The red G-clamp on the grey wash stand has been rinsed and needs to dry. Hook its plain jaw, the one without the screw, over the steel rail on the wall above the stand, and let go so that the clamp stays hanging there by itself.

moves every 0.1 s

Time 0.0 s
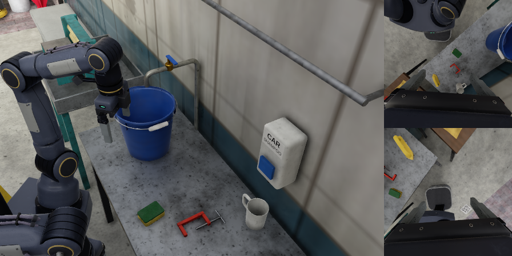C541 R444693336500600500473500404110e365638332 L446664440500600500527500596110e377633466

R499499501 L499500501500500500460
L500506506500499501460
L502515515501497502460
L506526525501494504460
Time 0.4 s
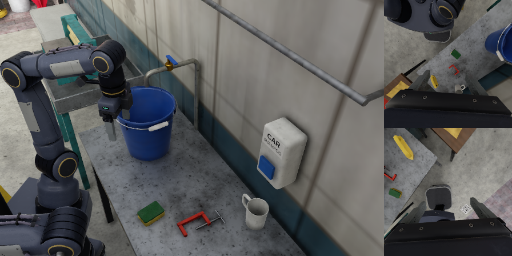C541 R444693336500600500473500404110e365638332 L446667442498600500525500597087e377633467

L509536532501492505460
L512543533501491506469
L514545532501492506500
L517545528501492506500e525504523
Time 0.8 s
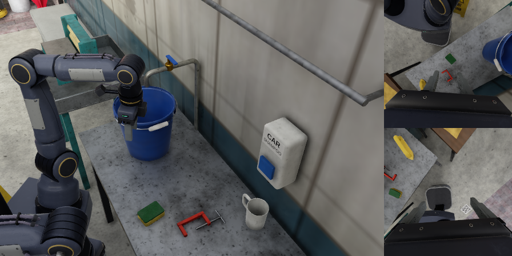C541 R444693336500600500473500404110e365638332 L451684455490599501514501599045e381634472

L518545525501491506500
L520545522501491506500
L521544518501492506500e551531564
L524546514500492506500e551534549
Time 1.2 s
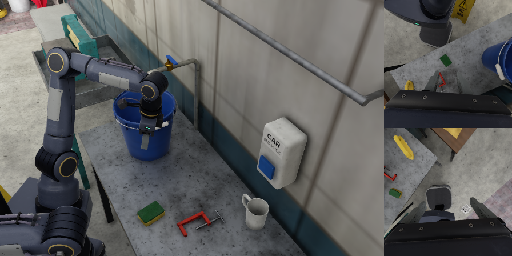C541 R444693336500600500473500404110e365638332 L459702465480598500501500600042e398642494

L524546510500492506500e547533532
R498500499 L526547508500491506500e547535525
L527547505500491506500e546535518
L528548502500491506500e545536512
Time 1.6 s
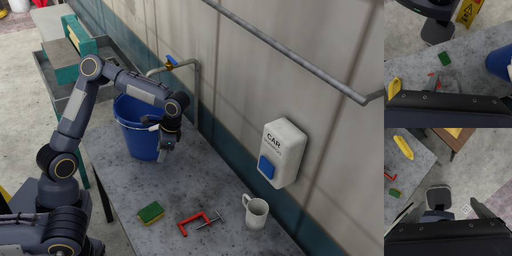C541 R444693337500600500473500404110e365638332 L471724469470595496488500599042e417656505

L528548500499491506500e543537508
L528547498499492505500e541539504
L529546496499492505500
L529546494499491505500
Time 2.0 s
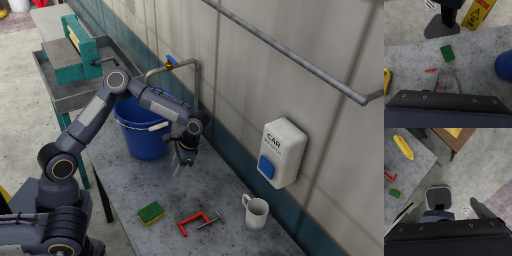C541 R444693337500600500473500404110e365638332 L484744468463592491476500597042e435673508

L528545493498491505500
R498499499 L527547491498491506500
L527548490498491506500e532547487
L525548489498492505500e529548485
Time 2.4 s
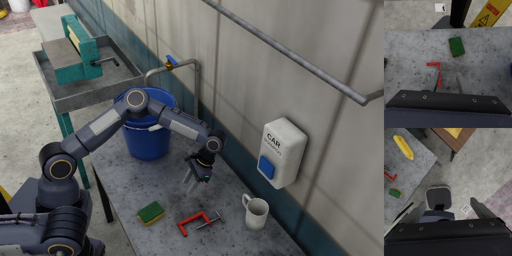C541 R444693336500600500473500404110e365638332 L495764465456588483463500593042e449690503

L523549489498491505500
L519546490498492505500
L515543491498493504500
L510537494498494503500
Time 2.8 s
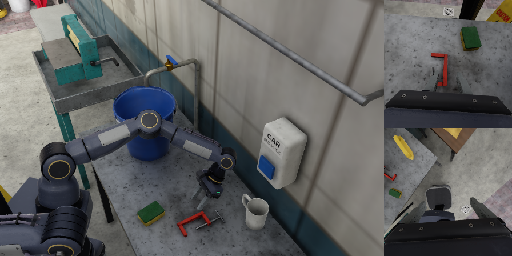C541 R444693336500600500473500404110e365638332 L503783461452584476454499589042e458708495

L504526497498495502500
L501516498
L500506499
hold
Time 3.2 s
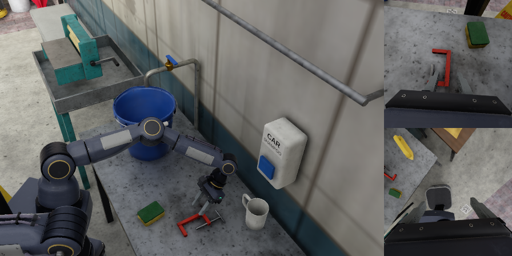C541 R443693336500600500473500404110e365638332 L504789460451583473451500587042e460715493

hold
hold
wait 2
L498497500
hold
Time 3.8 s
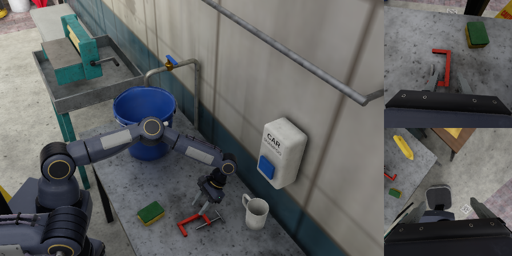C541 R444693336500600500473500404110e365638332 L504789460451583473451500587042e460714493

hold
hold
L495509496500499500500
L491519493e499512504
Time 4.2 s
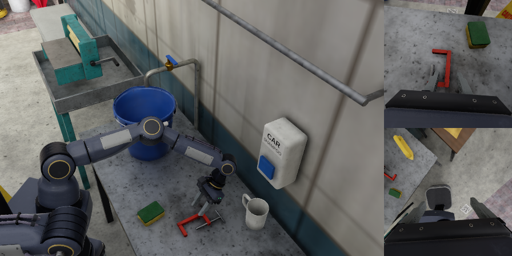C541 R443693336500600500473500404110e365638332 L503791459452583472450500587042e460714494

L488525493
L489522494
L491518495
L494512496
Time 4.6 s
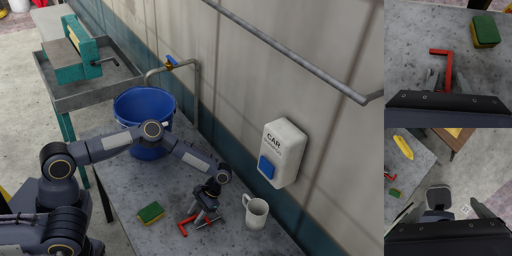C541 R443693336500600500473500404110e365638332 L499800457452583472450500587042e459719495

L496506498
hold
hold
L498501500500500501460
L498501500500500501460
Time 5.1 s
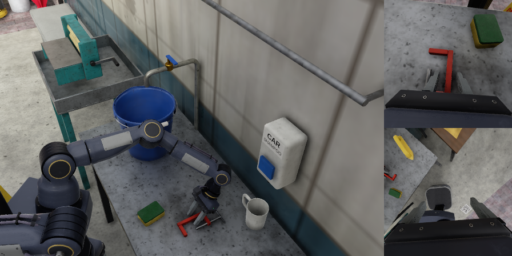C541 R443693336500600500473500404110e365638332 L499800457451583472450500587042e459719495

L498501500500500500460
hold
L498501500500500500471
hold
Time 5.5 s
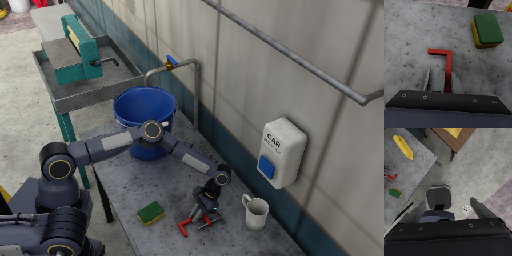C541 R443693336500600500473500404110e365638332 L499800457452583472450500587014e459720495

L497500501
L498494501
L498485500
L499471499
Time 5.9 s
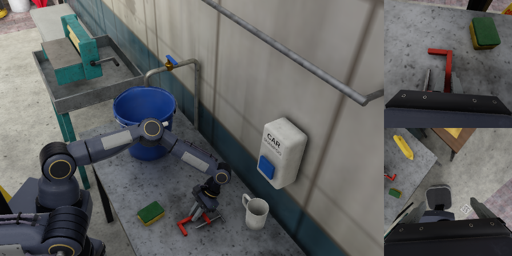C541 R444693337500600500473500404110e365638332 L498797457451583472450500587014e459718496

L499463499
L500462500
L500467500e497484503
L499481500e498495503
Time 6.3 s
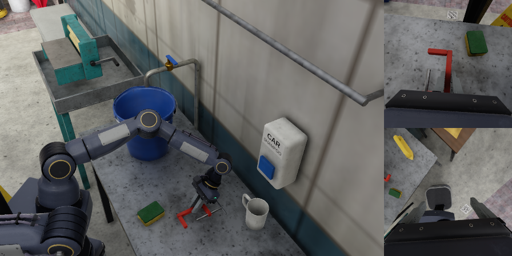C541 R443693336500600500473500404110e365638332 L499784457452583472450500587014e457709497

L499492500e500501501
Le502501498
hold
hold
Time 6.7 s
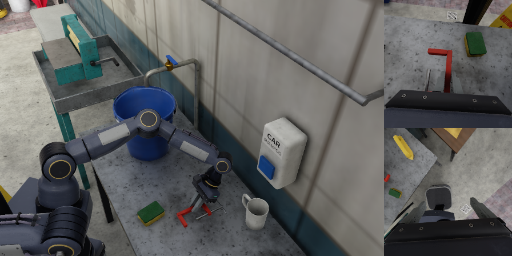C541 R444693336500600500473500404110e365638332 L499783457451583472450500587014e457709498

L500488499499495501500
L500477499498490503500
L501465499496486504500
L501459498495483505500
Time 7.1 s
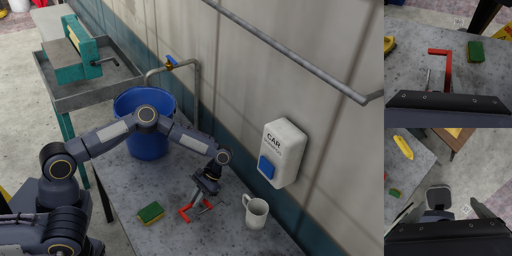C541 R444693336500600500473500404110e365638332 L499774456453580462438500578014e455706500

L502454498495481506500
L503454498495481506500e489487513
L503455497494482506500
L503454498493482506500
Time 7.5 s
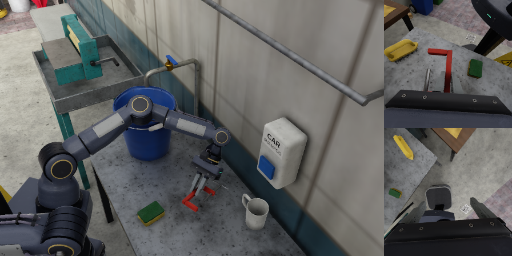C541 R444693336500600500473500404110e365638332 L501756456459572444419499559014e450699505

L504452498492482505500
L505452498491482505500
L505452498490482505500e485487513
L505452498490482504500e484488514
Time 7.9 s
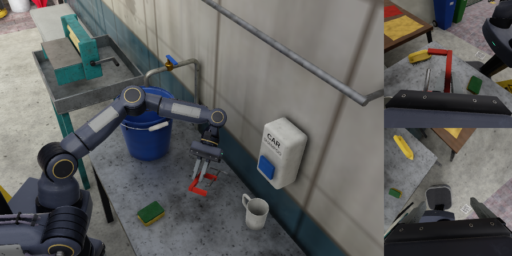C541 R444693336500600500473500404110e365638332 L503737455471562427407499536014e444692510

L505451499490483503500e483486513
L505450499489483503500e481486513
L506450499488484503500
L507450499488484503500
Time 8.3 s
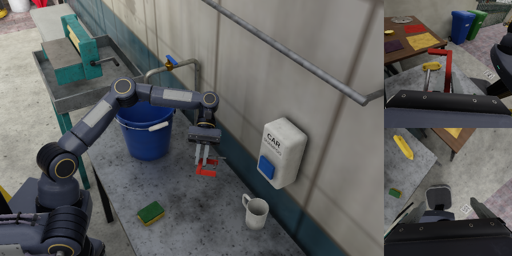C541 R443693337500600500473500404110e365638332 L506717455488548413401498513014e436686516

L507450500487484502500
L507450500487484501500
L507448501486484500500e480490510
L507448501486485499500e481491509
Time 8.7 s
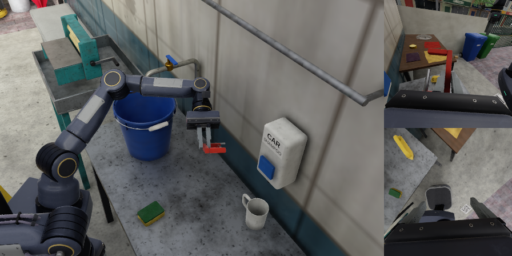C541 R444693336500600500473500404110e365638332 L509697455508531405400497491014e428680519

L508449502485486498500e482492508
L508449502485486498500e483491506
L508449502485486497500e484492506
L508448503485486497500e485493505
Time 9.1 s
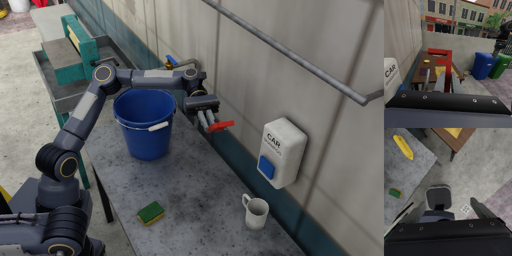C541 R444693336500600500473500404110e365638332 L513679456525513404403497474014e420677522

L508448503485487496500e487495504
L508448504484488495500
L509449504484488494500
L509448505484488493500
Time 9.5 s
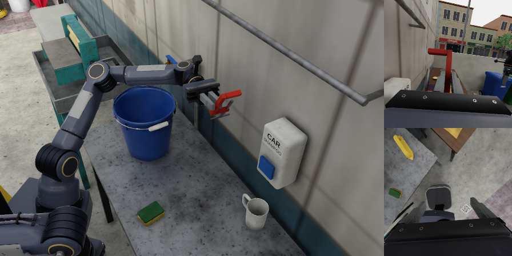C541 R444693337500600500473500404110e365638332 L518656459544488411410495456014e415675523

L509448506484489492500
L509448507484489491500
L510450507484489491500e510513503
L511452507485490491500e515516502
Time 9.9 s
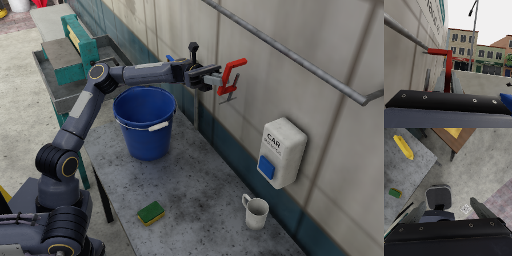C541 R444693336500600500473500404110e365638332 L522636462554464424418495444014e416677524

L511455508486491491500
L510463508488493492500
L507472506491495493500
L505480504494496495500
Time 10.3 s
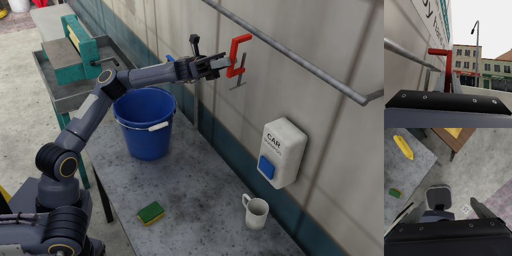C541 R444693336500600500473500404110e365638332 L527623465556448436423494437014e423683523

L502488501496498497500
hold
L498498499500500499500
hold
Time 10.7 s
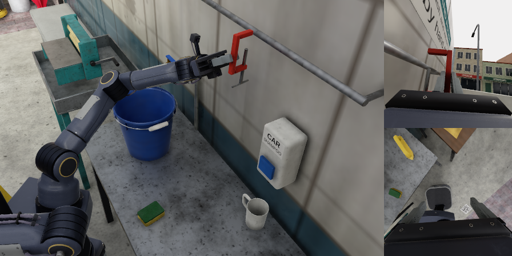C541 R444693336500600500473500404110e365638332 L528621466556445438423494436014e426684523

hold
hold
L498497497
L497497497
hold
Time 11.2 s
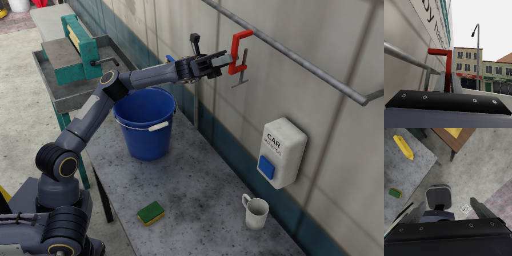C541 R444693336500600500473500404110e365638332 L527621465556445438423494436014e425684523

L497498499500500499500
hold
hold
L508498507500501499500
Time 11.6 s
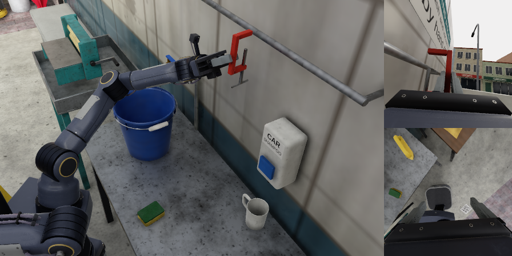C541 R444693337500600500473500404110e365638332 L527621465556445438423494436014e425684523

L519498515
L527499521
L527499521500500499500
L524500520
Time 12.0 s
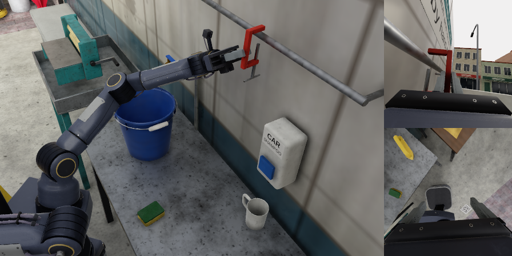C541 R444693337500600500473500404110e365638332 L538622475555445437422495437014e432683517

L520500516
L514501511
L508503506
L503504503
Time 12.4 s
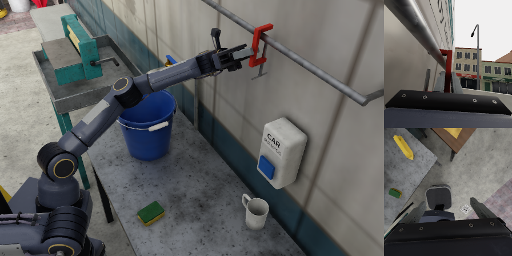C541 R444693336500600500473500404110e365638332 L544624479555445437422495437014e439684512

L500504501
hold
hold
L498498499
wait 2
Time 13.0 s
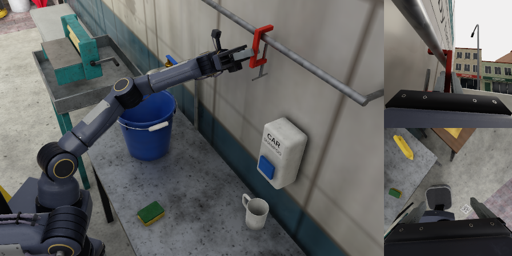C541 R444693336500600500473500404110e365638332 L544624480555445437423495437014e439685512

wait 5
L498498499500500499526
L498499499500500500500
hold
L498499499
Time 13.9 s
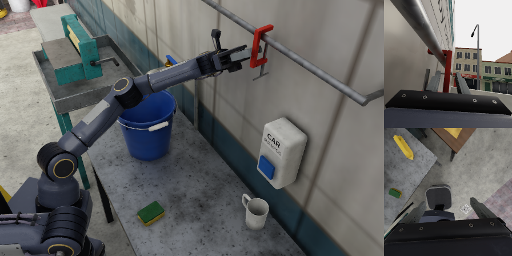C541 R443693336500600500473500404110e365638332 L544624480555445437423495437040e439685512

hold
L495503502
L490508508
L481514514
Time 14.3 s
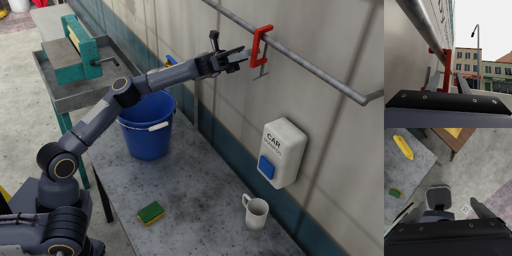C541 R444693336500600500473500404110e365638332 L542627482555445437423495437040e437686515

L470518516
L462517511
L459513502
R499500499 L457508492
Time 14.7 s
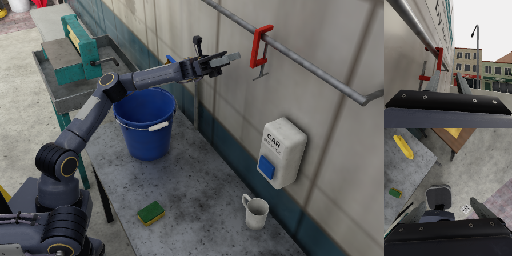C541 R443693337500600500473500404110e365638332 L527633485555445437423495437040e422689527

L455505485
L459502484
L466501485e477508512
L478500489e488507507
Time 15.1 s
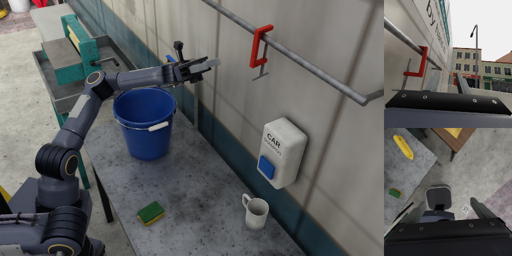C541 R443693336500600500473500404110e365638332 L513635479555445437423495437040e409692534

hold
hold
hold
hold
hold
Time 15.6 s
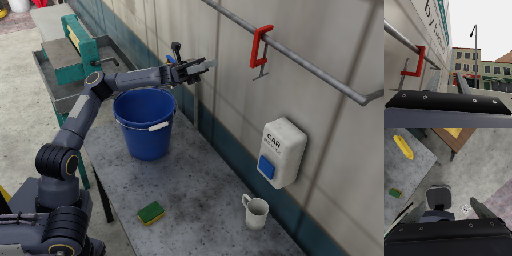C541 R444693337500600500473500404110e365638332 L512635478555445437423495437040e408692534

hold
L499498500
hold
hold
hold
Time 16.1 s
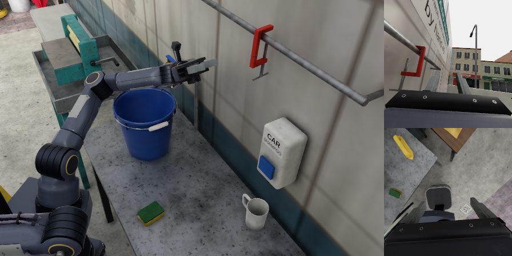C541 R444693337500600500473500404110e365638332 L512635478555445437423495437040e408692534

hold
hold
hold
hold
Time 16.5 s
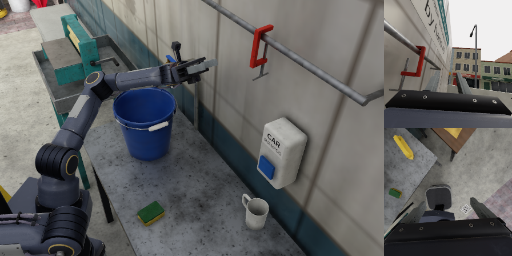C541 R444693337500600500473500404110e365638332 L512635478555445437423495437040e408692534

hold
hold
hold
hold
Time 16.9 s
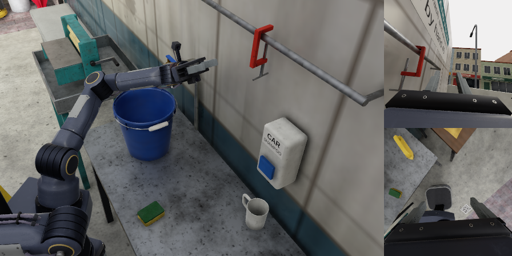C541 R444693337500600500473500404110e365638332 L512635478555445437423495437040e408692534

done
